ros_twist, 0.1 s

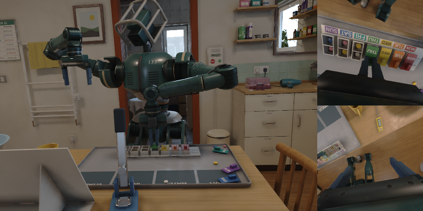R 351 -224 1111, 0 0 -100, 0 -100 0, 110. L 387 139 859, 0 1 -100, -23 97 0, 11. Base. Camera 1239 435 1191, -94 -30 -19, -29 95 -5

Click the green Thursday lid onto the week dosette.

right_twist: {linear: {x: 0.000, y: 0.000, z: 0.000}, angular: {x: 0.00, y: 0.00, z: 0.00}}
right_gripper: {position: 0.110}
left_twist: {linear: {x: -0.004, y: -0.007, z: -0.009}, angular: {x: 0.00, y: 0.00, z: 0.00}}
left_gripper: {position: 0.000}
cmd_vel: {linear: {x: 0.000, y: 0.000}, angular: {z: 0.00}}
